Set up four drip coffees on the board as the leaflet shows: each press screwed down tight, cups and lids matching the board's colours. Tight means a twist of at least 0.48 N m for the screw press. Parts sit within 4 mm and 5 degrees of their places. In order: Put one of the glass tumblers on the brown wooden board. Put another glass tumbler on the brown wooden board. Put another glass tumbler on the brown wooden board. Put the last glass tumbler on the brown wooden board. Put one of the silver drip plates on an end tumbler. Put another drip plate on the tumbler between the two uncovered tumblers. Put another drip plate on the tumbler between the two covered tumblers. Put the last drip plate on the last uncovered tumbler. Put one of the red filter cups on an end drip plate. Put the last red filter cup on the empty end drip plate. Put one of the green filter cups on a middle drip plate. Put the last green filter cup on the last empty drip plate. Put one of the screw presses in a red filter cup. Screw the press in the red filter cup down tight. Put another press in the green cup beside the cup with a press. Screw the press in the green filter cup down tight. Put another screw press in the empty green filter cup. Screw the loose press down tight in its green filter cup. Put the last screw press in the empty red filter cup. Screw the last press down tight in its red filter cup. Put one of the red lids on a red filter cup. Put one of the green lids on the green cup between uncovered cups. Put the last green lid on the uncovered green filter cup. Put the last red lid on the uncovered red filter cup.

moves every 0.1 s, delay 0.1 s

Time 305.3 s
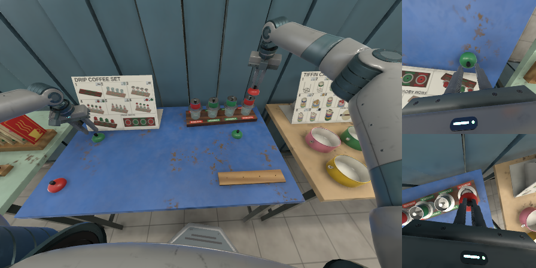C549 R574597421507598519594500466013e599538327 L354635370492598519406500465036e342552275 E507549

R501509503
hold
hold
hold
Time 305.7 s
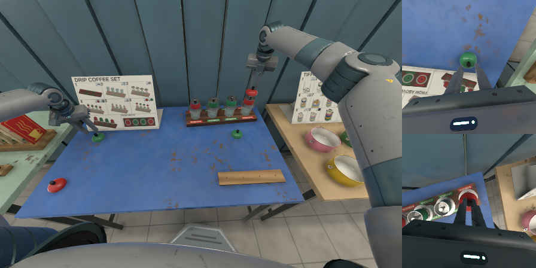C549 R574601423507598520594500466013e596540329 L354635371492598519406500465036e342552275 E507549

hold
hold
R501499498
hold
R501499497
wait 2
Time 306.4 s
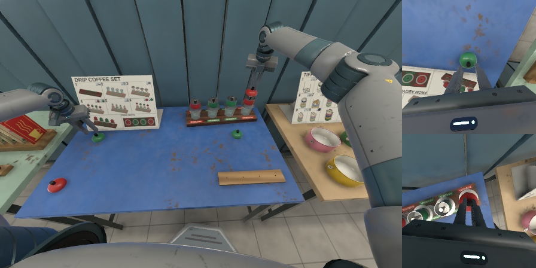C549 R574601423507598520594500466013e596540329 L354635371492598519406500465036e342552275 E507549

hold
R501502497503500499500e505498498
R500504496507500498500
R500507493513500495500
